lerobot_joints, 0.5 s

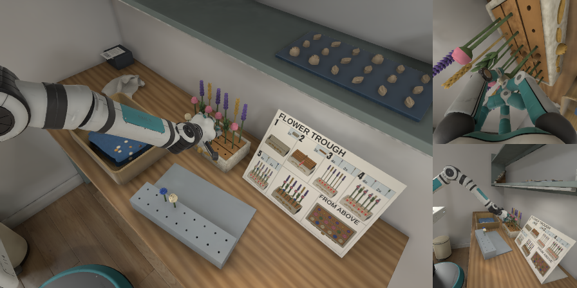R joints 10 46 90 -71 -26 -37, 837 -27 175, 78 28 -56, -32 95 3, 24, tips 0 -16 150, -11 3 116, 13 18 146, -13 18 146, 21 7 90. Torso joints 702. Base. Camera 379 -506 847, 46 46 -76, 72 -69 2
{"j1.pos": 9.6, "j2.pos": 46.3, "j3.pos": 90.4, "j4.pos": -70.6, "j5.pos": -25.7, "j6.pos": -37.0, "grip.pos": 15, "thumb_x.pos": 0.0, "thumb_y.pos": -15.9, "thumb_z.pos": 149.7, "index_x.pos": -10.8, "index_y.pos": 3.4, "index_z.pos": 115.7, "middle_x.pos": 13.3, "middle_y.pos": 18.2, "middle_z.pos": 145.7, "ring_x.pos": -12.6, "ring_y.pos": 17.8, "ring_z.pos": 145.6, "little_x.pos": 20.6, "little_y.pos": 6.6, "little_z.pos": 90.3, "t1.pos": 701.9, "forward.pos": 0.0, "left.pos": 0.0, "turn_left.pos": 0.0}

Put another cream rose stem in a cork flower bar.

{"j1.pos": 8.6, "j2.pos": 48.0, "j3.pos": 90.2, "j4.pos": -66.2, "j5.pos": -24.0, "j6.pos": -42.9, "grip.pos": 6, "thumb_x.pos": 0.0, "thumb_y.pos": -10.2, "thumb_z.pos": 146.7, "index_x.pos": -12.9, "index_y.pos": 4.2, "index_z.pos": 111.6, "middle_x.pos": 10.6, "middle_y.pos": 14.9, "middle_z.pos": 144.3, "ring_x.pos": -10.4, "ring_y.pos": 14.5, "ring_z.pos": 144.2, "little_x.pos": 20.0, "little_y.pos": 6.9, "little_z.pos": 93.6, "t1.pos": 701.9, "forward.pos": 0.2, "left.pos": 0.0, "turn_left.pos": 0.0}
